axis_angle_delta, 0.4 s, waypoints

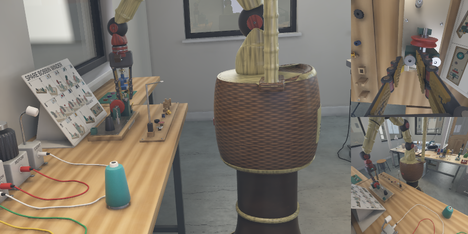R 578 -3 111, 0 -1 -100, 96 28 -1, 29. Base. Camera -76 1525 471, 27 -92 -28, -96 -26 -7

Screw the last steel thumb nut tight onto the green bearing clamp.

position: 0.0 0.0 0.0; rotation: -0.03 0.04 1.00 3.8; gripper: 1.4
base: 0.0 0.0 0.0
